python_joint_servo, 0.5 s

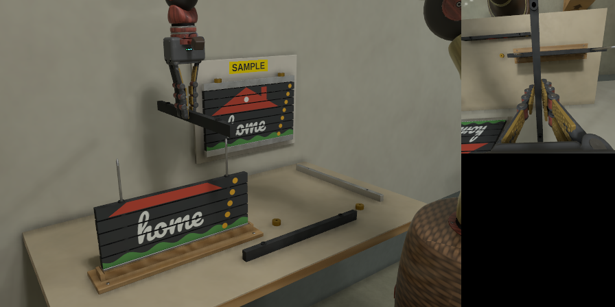R joints -5 30 11 65 0 73 26, 736 68 351, 0 0 -100, 35 94 0, 14. Torso joints 209. Base. Camera 20 820 538, 59 -76 -29, -80 -61 -2
arm.servo_j([-0.095, 0.532, 0.195, 1.137, -0.004, 1.269, 0.454])
arm.gripper.move(0.014)
torso.move(0.209)
base.move(0.000, 0.000, 0.000)

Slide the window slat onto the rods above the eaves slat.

arm.servo_j([-0.150, 0.525, 0.199, 1.142, -0.001, 1.263, 0.903])
arm.gripper.move(0.000)
